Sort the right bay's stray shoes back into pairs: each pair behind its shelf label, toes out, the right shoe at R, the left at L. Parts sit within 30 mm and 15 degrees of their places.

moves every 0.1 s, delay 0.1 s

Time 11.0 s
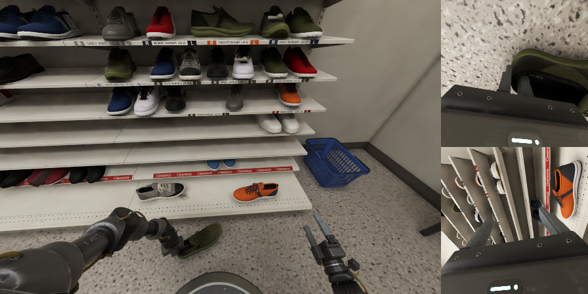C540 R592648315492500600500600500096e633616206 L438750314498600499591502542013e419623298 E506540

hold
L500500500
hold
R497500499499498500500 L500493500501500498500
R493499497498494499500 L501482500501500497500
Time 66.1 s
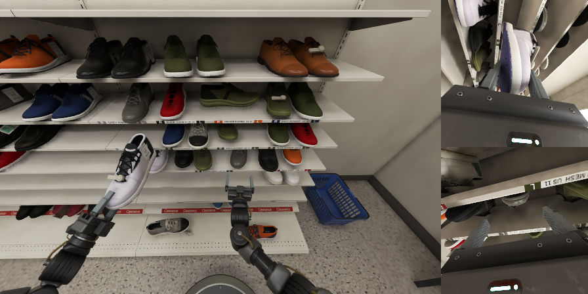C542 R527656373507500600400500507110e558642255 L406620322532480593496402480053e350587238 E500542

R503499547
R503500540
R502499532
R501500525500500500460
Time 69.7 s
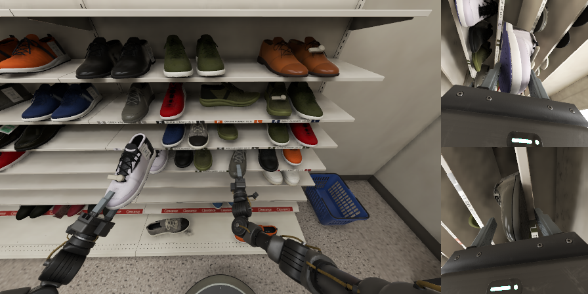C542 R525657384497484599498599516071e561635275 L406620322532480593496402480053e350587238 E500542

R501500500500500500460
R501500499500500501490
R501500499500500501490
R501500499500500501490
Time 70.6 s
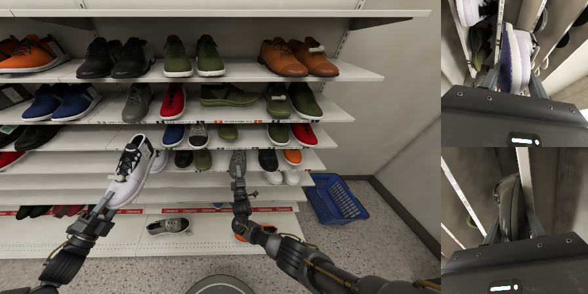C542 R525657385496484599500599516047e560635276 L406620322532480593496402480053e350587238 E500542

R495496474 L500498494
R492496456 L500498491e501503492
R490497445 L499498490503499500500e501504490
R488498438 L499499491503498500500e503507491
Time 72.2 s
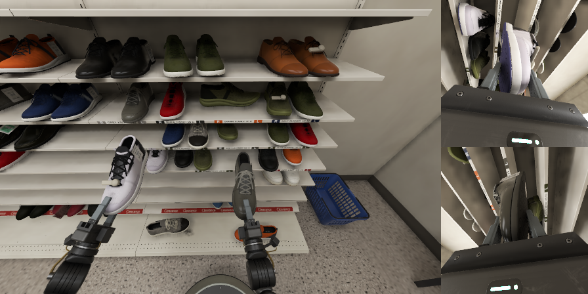C542 R528635324486486598498599514047e591642232 L405621318519476595498403476053e354595229 E500542

R533448500505495501500
R526458500505496501500
R517471500504497501500e526486509
R509484500
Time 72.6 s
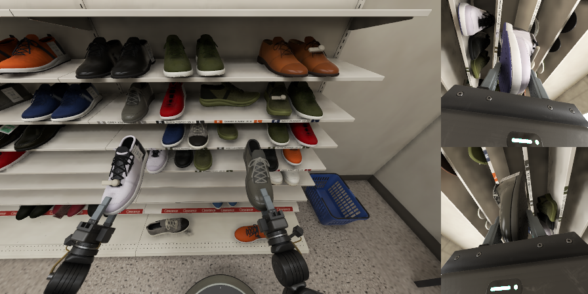C542 R540616324479483596496599516047e612633236 L405621317519476595498403476053e354595229 E500542

hold
R500498499502500500500
hold
hold
R502499503 L500497510503500499500
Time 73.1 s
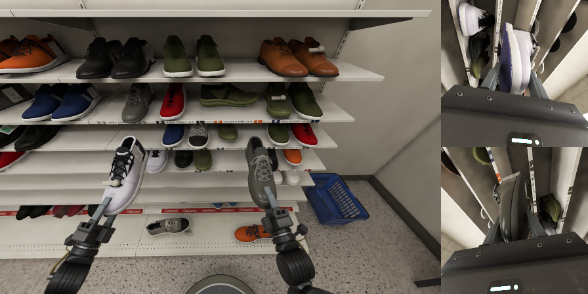C542 R541614324479483596496599517047e613633237 L405621317519476595498403476053e354596229 E500542

R504499508502501500500 L499497520503500498500e506511502
R506498515 L499498524
R506498519502501500500 L499499521
R505498520502501499500 L500498519
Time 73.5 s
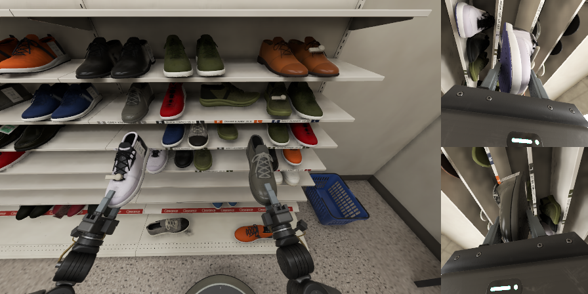C542 R543614328479483596496599517047e614632239 L405621325519475595496403476053e355598230 E500542

R503500521 L500499516
R501499522502501500500 L500500514
R500499521 L500501513
R500500522 L500499516501500500500
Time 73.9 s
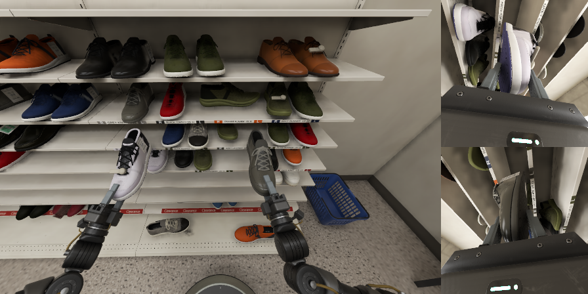C542 R544615337480483597497599517047e614632245 L405622332519475595496403475053e356600234 E500542

R501501523 L500497518500500500500
R500502526e500496522 L500494520500500500500
R500503527 L500494521500500499500
R500503528 L499494521499500499500
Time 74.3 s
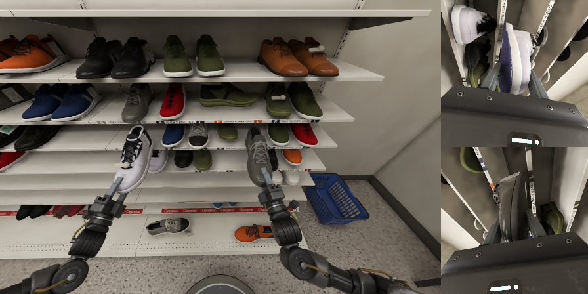C542 R543616348480483597497599517047e612631253 L405621340519478596496403478053e357601237 E500542

R500502528 L500494521499500500500
R499501529 L500495519499500500500
R500500530 L500496519499500500500
R500499531 L500497518
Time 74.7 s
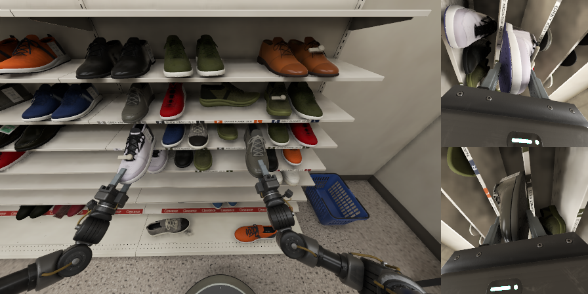C542 R543618360480483597497599517047e611630261 L404619349519481596496402481053e357600242 E500542

R500499530 L500498518499500499500
R499499531 L499498520
R500498531 L499498522499500500500
R500498530e495492522 L499497530
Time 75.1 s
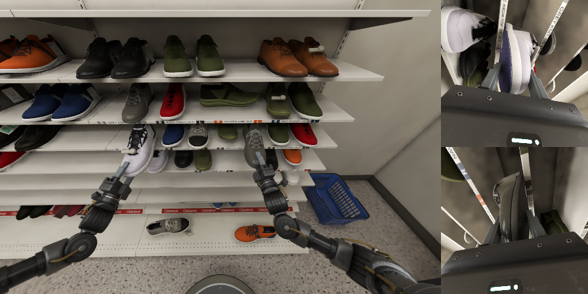C542 R543618375480483597497599517047e607628272 L404618358519482597496402482053e358601247 E500542

R500498529e496492521 L500497539
R500499526e494494517 L500497544
R499499522e493496512 L499497543500499499500
R500499518e494497510 L499497538
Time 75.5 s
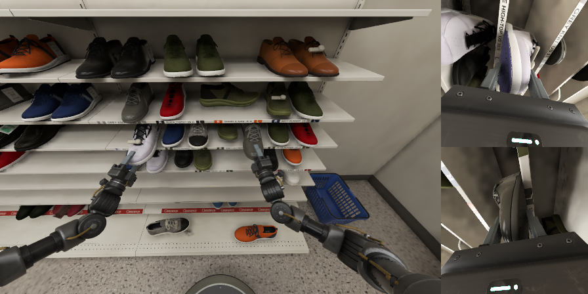C542 R543618384480483597497599517047e605625278 L404618373519483597496401483053e362603255 E500542

R500499516e495497508 L499497534
R500499512e496498506 L500498529501500500500
R500499509499500500540e497498504 L499498523501500500540
R500499505499500500540 L500498513502500499540
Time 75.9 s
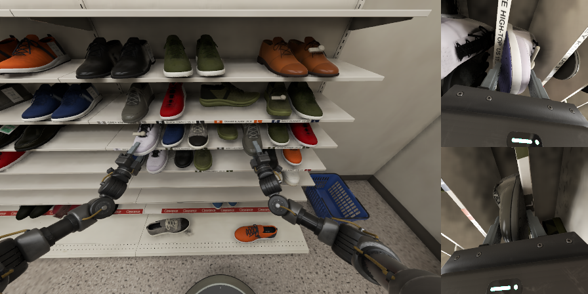C542 R543618391480483597497599517047e603624282 L404617387519485597496401485053e367605265 E500542

R500500501500500500540 L500498504502500499540
R500501499501500500540 L500499500502500500540
R500503502500500500540 L501502501501500500539
R500501501500500500532 L500502501500500500500
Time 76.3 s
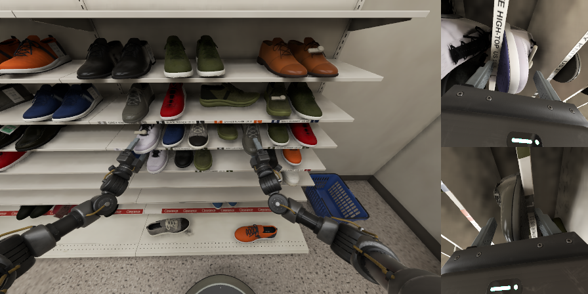C541 R543618392480483597497599516085e602624283 L403616389519483597496402483092e368606268 E500542

hold
hold
R500499501 L500499501
R500499510497500500500 L500499510498500501500
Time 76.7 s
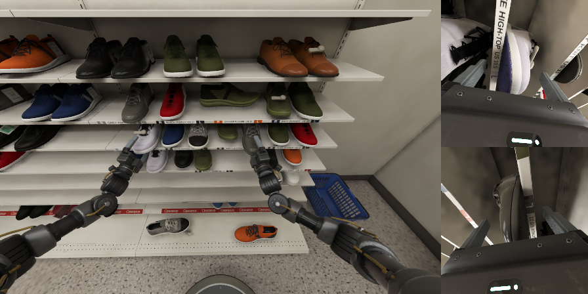C542 R543618392480484597497599516110e602624283 L403617389519483597496401484110e368606267 E500542

R500498522494500499500 L500499522495500502500
R500497531492500498500 L499499531493500502500
R499497534491500498500 L500499533492500502500
R499496531491500499500 L500499531492500502500
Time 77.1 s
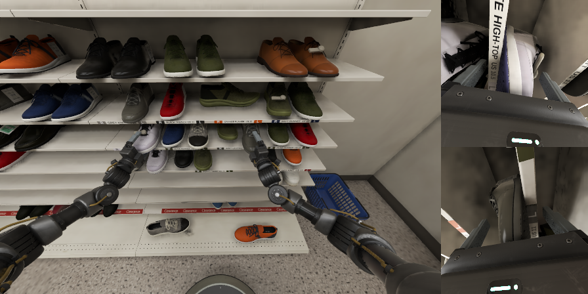C542 R543618401480492598499600508110e601621287 L403617398519490598498400490110e370604273 E500542

R500497523492500499500 L499498523494500502500
R503499503 L497499502e495491503
R505500481 L495499480
R508500459 L492500458
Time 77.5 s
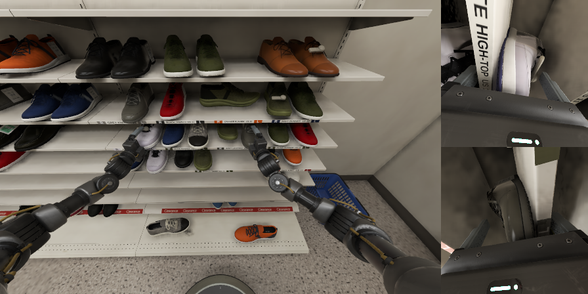C542 R543617406480501598500600499110e600616293 L402616403519497598500400497110e371601278 E500542

R510499446 L490499445
R511499442e530508465 L488499439500500500500
R511500444 L489500439
R511500456500500503500 L491502446500500498500
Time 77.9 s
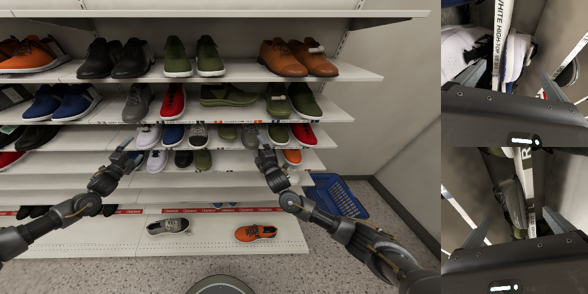C542 R548616383480501598500600499110e614620278 L398616379519498598500400498110e357595259 E500542

R511500470500500507500 L493505456500500494500
R514499486499501515500 L497510473499499487500
R518500496498502523500 L502518487498498479500
R522500500497503529500 L507525497497498472500e513523500
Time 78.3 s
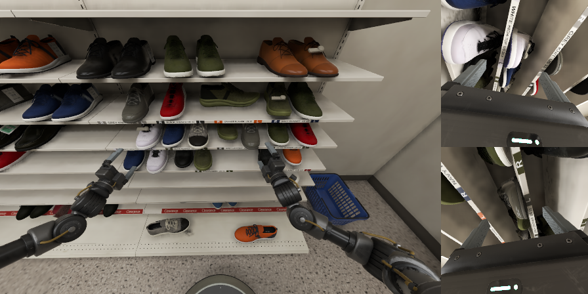C541 R552616375481499598485599498110e618621272 L396619366517497598488401499110e354593251 E500542

R525500500496503533500 L508529499496498467500
R526499501496503534500 L508529500496497465500
R526499501496502534500e510496490 L508530499496497465500
R527500500496502534500e511496491 L508530500496497465500
